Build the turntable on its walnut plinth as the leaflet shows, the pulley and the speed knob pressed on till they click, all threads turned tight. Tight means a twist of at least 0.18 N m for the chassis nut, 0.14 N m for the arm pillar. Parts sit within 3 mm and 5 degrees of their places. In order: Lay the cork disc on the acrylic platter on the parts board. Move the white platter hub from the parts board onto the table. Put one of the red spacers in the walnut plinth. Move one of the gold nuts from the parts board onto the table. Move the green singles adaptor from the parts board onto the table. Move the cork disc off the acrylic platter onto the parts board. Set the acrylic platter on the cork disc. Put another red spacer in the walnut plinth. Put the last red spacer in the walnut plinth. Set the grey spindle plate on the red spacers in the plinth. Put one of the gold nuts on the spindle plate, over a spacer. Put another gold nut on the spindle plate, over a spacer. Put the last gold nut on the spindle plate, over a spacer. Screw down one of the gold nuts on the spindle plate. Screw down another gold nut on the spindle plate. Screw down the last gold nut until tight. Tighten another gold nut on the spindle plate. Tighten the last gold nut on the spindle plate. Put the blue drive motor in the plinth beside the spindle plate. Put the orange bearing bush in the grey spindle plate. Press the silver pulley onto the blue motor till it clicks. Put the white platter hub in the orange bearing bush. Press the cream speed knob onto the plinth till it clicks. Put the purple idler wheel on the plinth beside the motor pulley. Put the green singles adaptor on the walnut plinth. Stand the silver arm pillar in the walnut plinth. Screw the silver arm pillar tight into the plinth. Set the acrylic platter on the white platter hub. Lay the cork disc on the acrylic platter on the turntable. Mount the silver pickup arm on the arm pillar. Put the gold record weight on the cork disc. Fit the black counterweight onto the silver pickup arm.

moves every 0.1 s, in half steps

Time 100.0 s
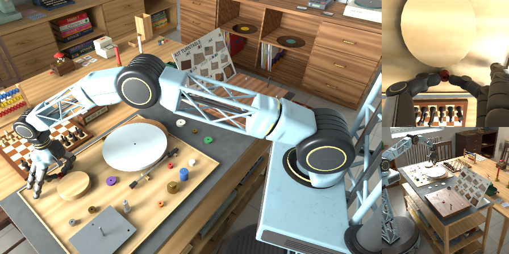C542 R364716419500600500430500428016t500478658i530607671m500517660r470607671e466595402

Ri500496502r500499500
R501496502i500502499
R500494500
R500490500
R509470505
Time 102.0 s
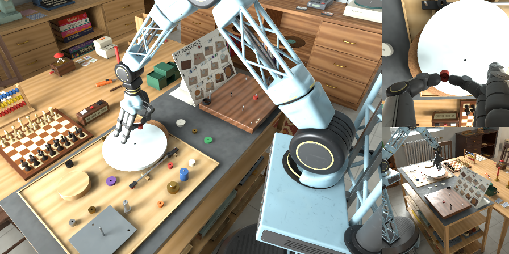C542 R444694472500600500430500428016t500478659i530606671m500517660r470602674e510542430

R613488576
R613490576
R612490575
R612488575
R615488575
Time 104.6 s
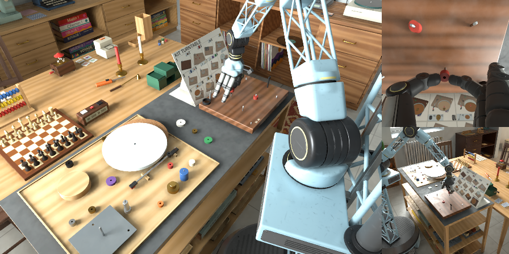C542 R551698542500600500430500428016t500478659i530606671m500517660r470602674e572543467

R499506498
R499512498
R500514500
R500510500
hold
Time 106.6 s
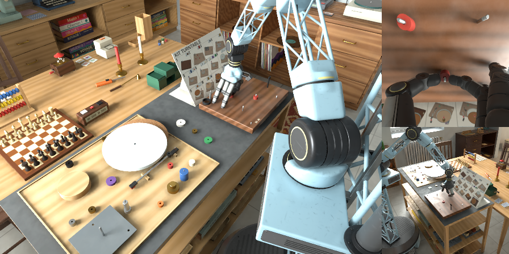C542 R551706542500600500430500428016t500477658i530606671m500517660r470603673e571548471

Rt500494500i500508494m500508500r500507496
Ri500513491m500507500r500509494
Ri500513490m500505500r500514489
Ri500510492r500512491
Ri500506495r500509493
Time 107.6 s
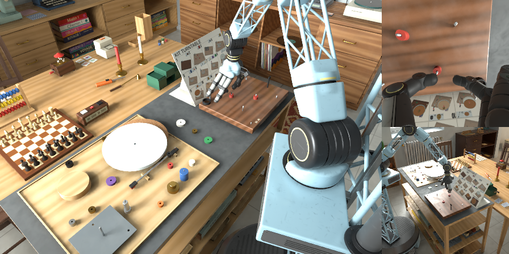C542 R546695535500600501418500443031t500471658i530623659m500526660r470623658e567538462

R435500408497570500500r500502498
R436506405497572500500
R437508407500572500500i500503497
R434510407500570500500e423482444
R437508407498568501500e424486443
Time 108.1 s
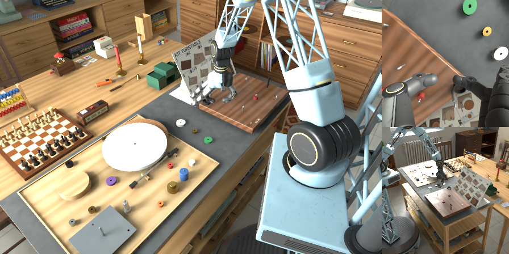C542 R529696510500600501400500506031t500471658i530623659m500526660r470625657e547531447

R438508409498568501500e431488442
R441508412499568498500e437492443
R440508410499566498500e437494440
R438508411500564500500e438494437
R440508415498564501500e441498437
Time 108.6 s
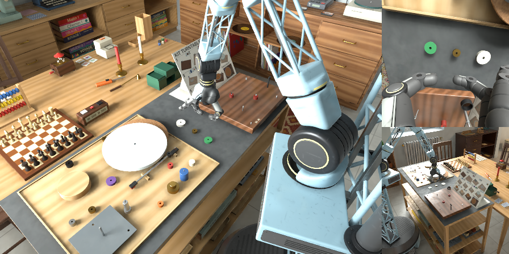C542 R513698486501600501423500564031t500471658i530622659m500526660r470625657e530529431

R442508416498564501500e445500436
R444508416500562500500
R446508418500560500500
R446508418500560500500
R444508419498562501500
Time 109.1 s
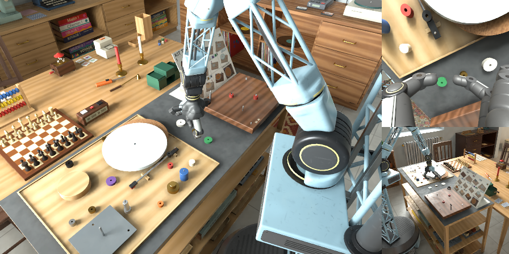C542 R498701464500600501471500596031t500471658i530622659m500526660r470625657e516529413

R443506418498562501500
R444506419500560500500
R446508418500560500500
R446510418498562501500
R450514427498554501500
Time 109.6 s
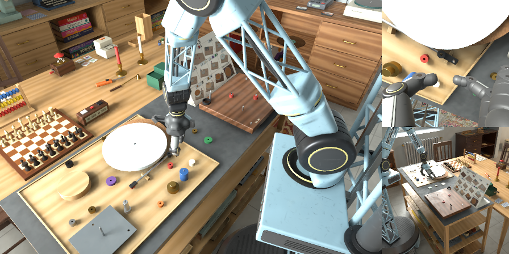C542 R485702445500600500523500597031t500471658i530622659m500526660r470625657e505532391

R462518446500540500500
R473524460500530500500
R477526467498526501500
R482520474498520501500
R490510485500510500500
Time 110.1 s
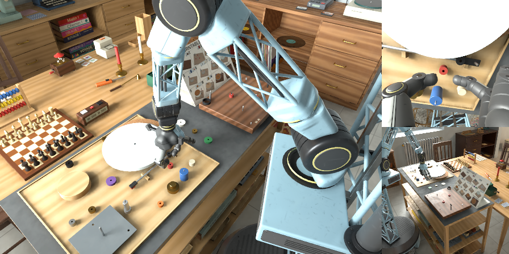C542 R476708431500600499556500583031t500471658i530622659m500526660r470625657e498537382

hold
hold
R498528501
R498550501e468534528
R498542501
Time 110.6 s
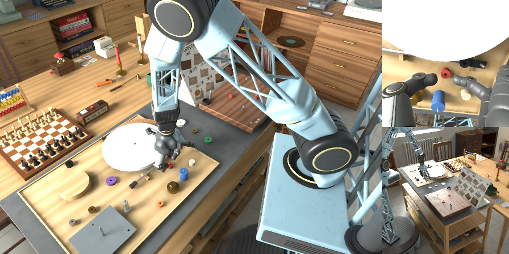C542 R475712431500600500556500583031t500471658i530622659m500526660r470625657e494541384

hold
hold
R501498502
hold
hold
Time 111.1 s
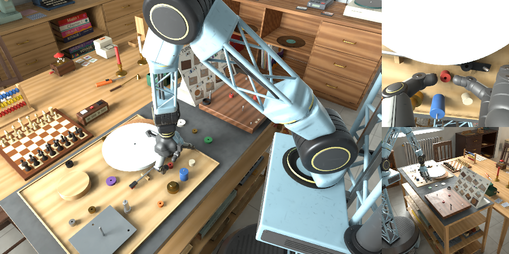C542 R475716431500600500556500583031t500471658i530622659m500526660r470625657e493542385

Rt500504500i500502498m500497500
Rt500505500m500495500
Rt500505500m500495500
Rt500504500m500495500
Rm500495500
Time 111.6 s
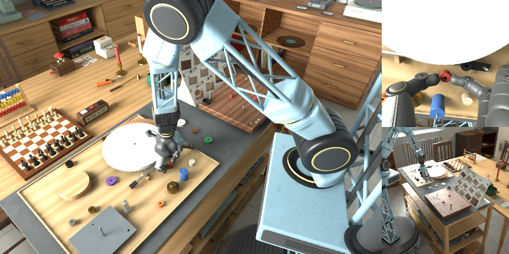C542 R475716431500600500556500583021t500476658i530621660m500521660r470625657e493542385

Rt500503500m500495500
Rt500503499m500495500
Rt500504499m500495500
Rt500500499m500498499r500499501
Rt500502498i500501499m500495497r500496504
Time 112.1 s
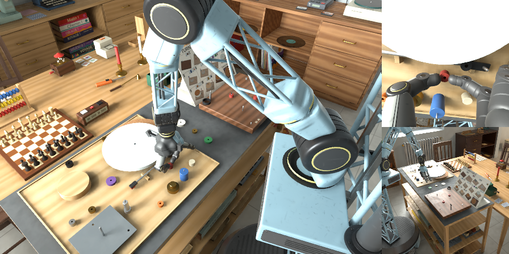C542 R475716431500600500556500583015t500478658i530621660m500516660r470625657e493542385

Ri500499501r500493506
Rt500504499i500497502m500495498r500493506
Rt500504498i500497503m500494497r500494505
Rt500505498i500496503m500493497r500493505
Ri500492505m500492497r500494505
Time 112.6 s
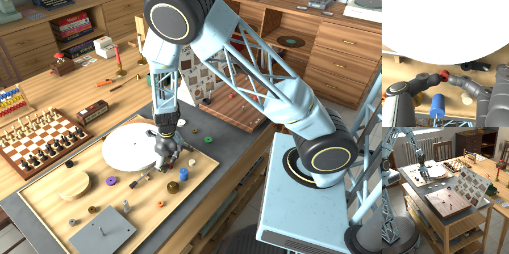C542 R475716431500600500556500583014t500478658i530616664m500516660r470614666e493542385

R500500500t500506497i500492506m500491496r500494504
R500498500i500492505r500494504
R500494500t500507497i500492505m500490495
R500492500r500494504
R517480515i500493504r500494504
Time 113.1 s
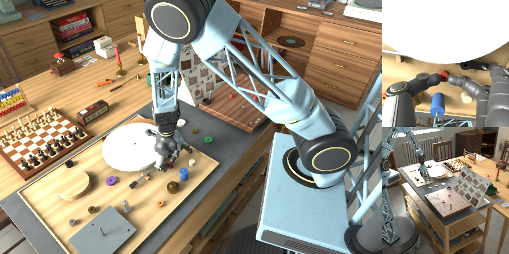C542 R475714431500600500556500583014t500478658i530604672m500516660r470606671e494541384

R542462541i500494503r500495503
R570454567500502500500
R588464583500504500500i500496502
R596476590i500495502r500499500
R599478593499502498500
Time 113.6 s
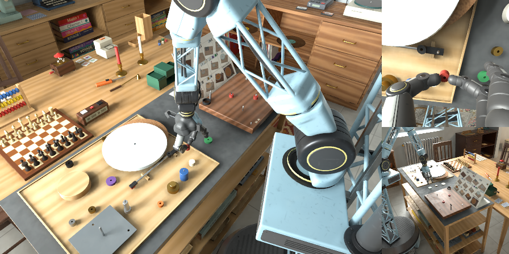C542 R496705451500600500558500582014t500478658i530596676m500516660r470601674e504533397

R599478593499504498500r500498501
R599480593r500496502e538492564
R597480594e537494563
R599478593502502499500e537496560
R599478593502504499500e537498560
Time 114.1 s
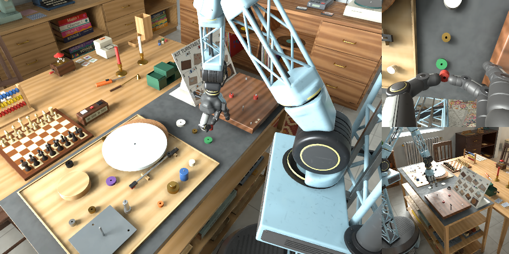C542 R522699475500600499560501580014t500478658i530595676m500516660r470598675e516530416

R599480593e537504560
R599480593500504500500e535506561
R599480593e535508561
R597480591502504499500e535512561
R597482591
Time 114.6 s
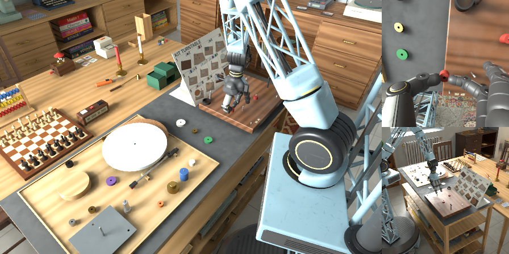C542 R548694500500600499562501578014t500478658i530595676m500516660r470598675e526532433

R582490575
R556506552500502500500
R537518534
R529522528
R523516520
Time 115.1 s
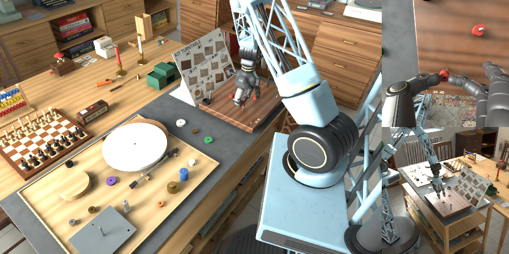C542 R561697512500600499563501578014t500478658i530595676m500516660r470598675e532537445

R511506511502502499500
hold
hold
hold
R499504498
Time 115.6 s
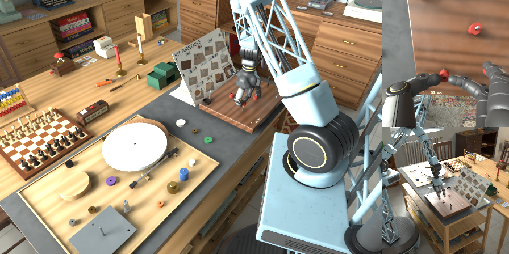C542 R562697513500600500564500577014t500478658i530595676m500516660r470598675e532538447

R499508498
R499512498
R500514500
R500510500
hold
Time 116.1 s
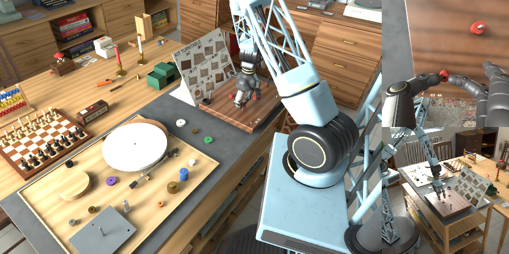C542 R562700513500600500564500577014t500478658i530595676m500516660r470598675e532540449

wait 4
R499498498
hold
hold
hold
R497524500
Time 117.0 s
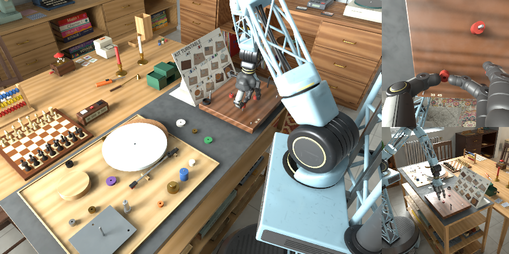C542 R562700513500600500564500577014t500478658i530595676m500516660r470598675e532539448

R499544498
R500538500
hold
hold
hold
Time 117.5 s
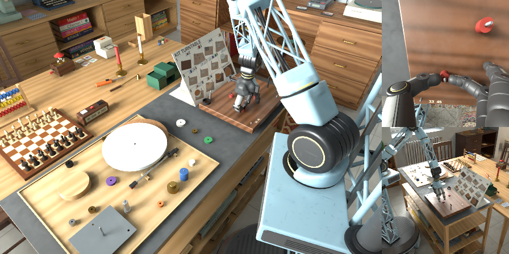C542 R562706513500600500564500577014t500479658i530595676m500517660r470598675e532543452

Rt500504498m500492496r500499500
Rt500501499m500497499
Rt500499500m500501500r500501500
Rr500501500
Rt500499500m500502500
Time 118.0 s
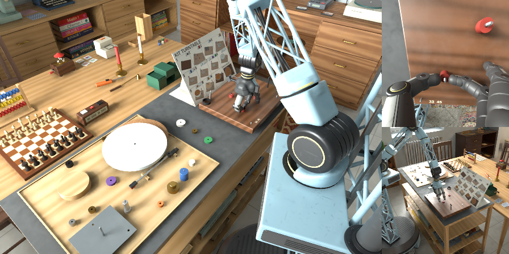C542 R562706513500600500564500577016t500478658i530595676m500518661r470598675e532543452

Rt500498500r500499500
Rt500496500m500504500
Rt500493500i500509496m500507500r500506497
Ri500513493m500507500r500515491
Ri500525484r500518489
R500500500i500518488r500516489
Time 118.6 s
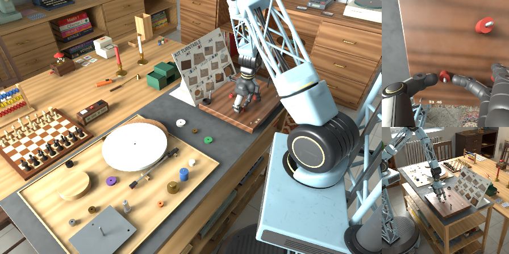C542 R562706513500600500564500577030t500472658i530614665m500525661r470614666e532543452

Ri500514490r500513490
Ri500507495r500508493
hold
R500494500t500501500r500503498
R500460500i500501499
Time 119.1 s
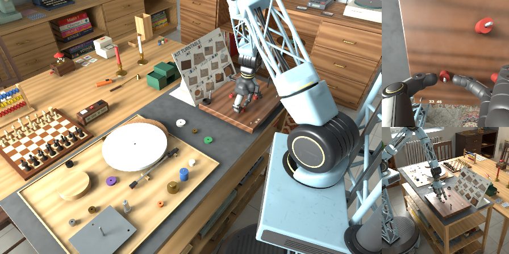C542 R562705513500600500564500577031t500471658i530623658m500526661r470625657e532543452

R500422500
R499402498i500502498e497452438
R499410498e497458441
R500446500
R501480502
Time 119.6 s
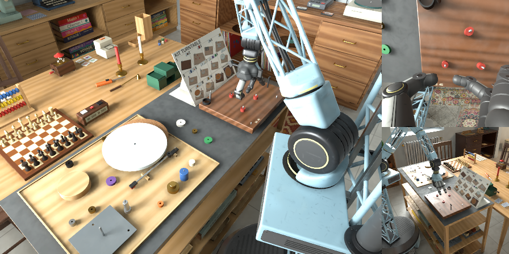C542 R562686512500600500564500577031t500472658i530623659m500526661r470624658e533532439

Ri500503497
hold
R500500497
hold
hold
R502500499
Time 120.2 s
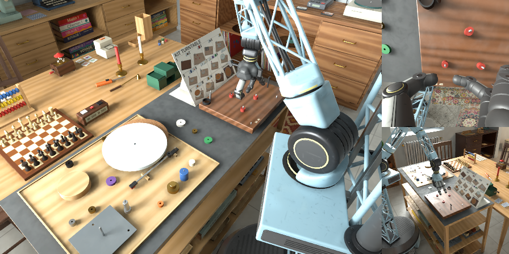C542 R562686513500600500564500577031t500472658i530622659m500526661r470624658e533532439

hold
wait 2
Rt500497503i500502498m500503502r500499500
Rt500484514i500495504m500516512r500493506
Rt500461520i500486510m500539519r500485511
Rt500446515i500478514m500549515r500476514
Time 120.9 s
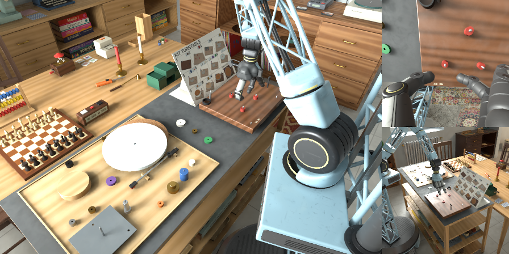C542 R562686512500600500564500577049t500463667i530618663m500536669r470618663e533532439

Rt500454505i500482510m500542505r500481511
Rt500471498i500489505
Rt500486497i500491503m500511499r500492503
Rm500508499r500494502
Rt500497499
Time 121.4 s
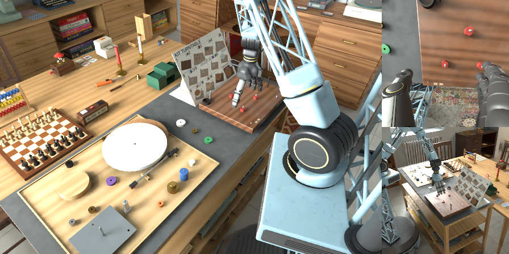C542 R562686512500600500564500577152t500409676i530592677m500588679r470592678e533532439

R484490482500494500500
R457472452500486500500
R431468422500478500500
R416488403500474500500
R410508398499472498500
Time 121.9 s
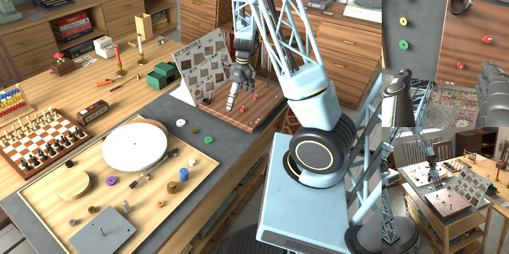C542 R549681498500600500552500586152t500407676i530591678m500591678r470590678e533524425

R407514398499472498500
R404514395498472501500
R407514395498472501500
R408514396498470501500e483490437
R407514395498470501500
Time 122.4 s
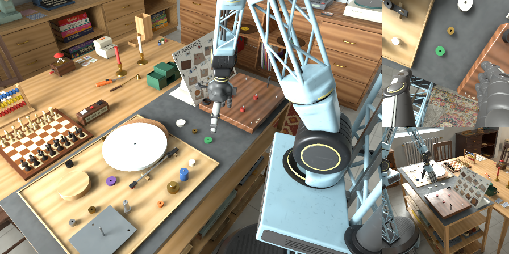C542 R525685470500600500527500596152t500407676i530591678m500591678r470590678e529519407

R407514395498472501500
R408514396500472500500
R407514398498472501500
R407514395498472501500
R408512396498472501500
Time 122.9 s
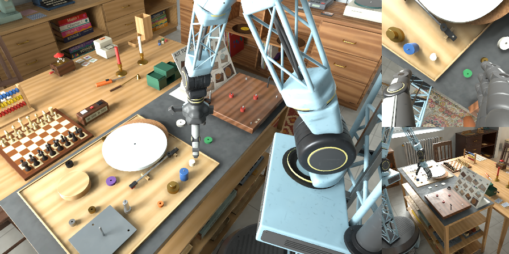C542 R500689443501600500501500600152t500407676i530591678m500591678r470590678e523519391

R407512395498470501500
R407514395498470501500
R408514396498472501500
R408514396498472501500
R407514395498472501500e469522441
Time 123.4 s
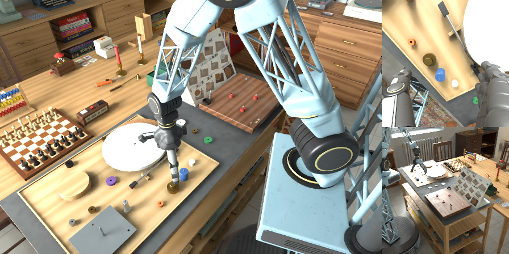C542 R476693415501600500475500597152t500407676i530591678m500591678r470590678e515523375

R407514395498472501500e469524438
R408514396498470501500
R408512396498470501500
R408514396498472501500
R408514396500472503500
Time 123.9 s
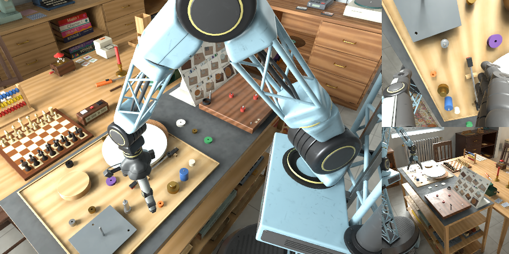C542 R453696390502600500452500588152t500407676i530591678m500591678r470590678e507531358

R407514395500472503500
R408514396498472501500
R410516398498472501500
R423518415498476501500e469542458
R447522440498484501500
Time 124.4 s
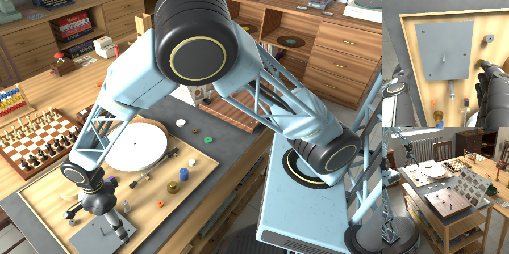C542 R429700363501600500431501572152t500407676i530591678m500591678r470590678e498542345

R463526460500488503500
R470526468500490503500
R477520475498494501500
hold
hold
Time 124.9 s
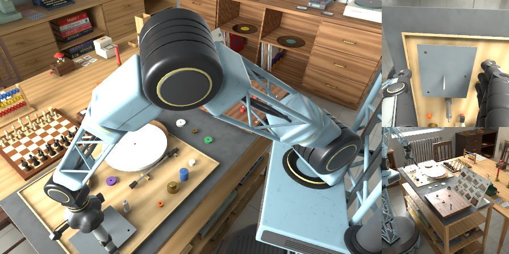C542 R420706353501600500425501566152t500407676i530591678m500591678r470590678e493549341

hold
R500500500
hold
hold
R500500503
R500500503500498500500
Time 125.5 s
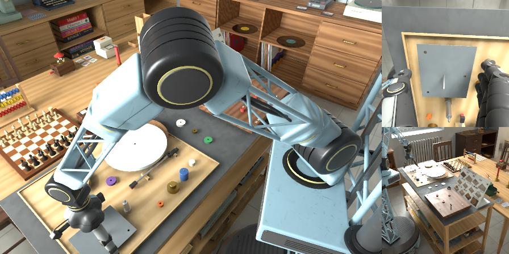C542 R420706353501600500425501566152t500407676i530591678m500591678r470590678e493548341

R500500503
hold
hold
R502528499
R502552499
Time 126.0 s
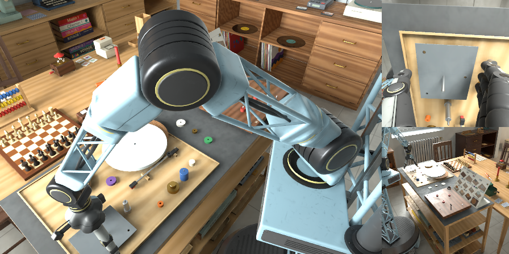C542 R421710353501600500424501565152t500407676i530591678m500591678r470590678e492550342

R502542499
hold
hold
R500500500
hold
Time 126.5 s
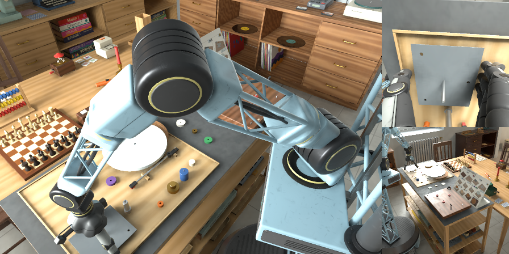C542 R421714353501600500424501565152t500407676i530591678m500591678r470590678e490553342

hold
Rt500504500i500496500m500496500r500497500
Rt500506500i500494500m500495500r500495500
Ri500495500
Rt500504500i500495500m500496500r500496500
Rt500504500i500495500m500496500r500496500
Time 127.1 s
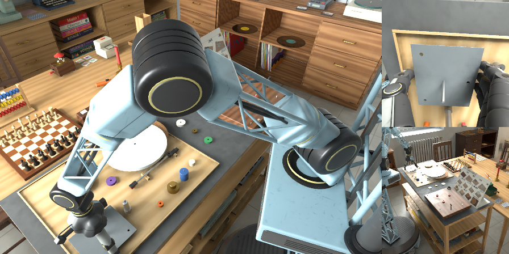C542 R421713353501600500424501565148t500413676i530585678m500585678r470585678e490553342

Rt500504500i500500501m500496500r500495500
Rt500500501i500499501m500501500r500501500
Rt500507503i500494501m500498501r500497501
Rt500516505i500490502m500493503r500493503
Rt500522505i500488502m500489503r500489503
hold
Rt500521504i500488503r500490502
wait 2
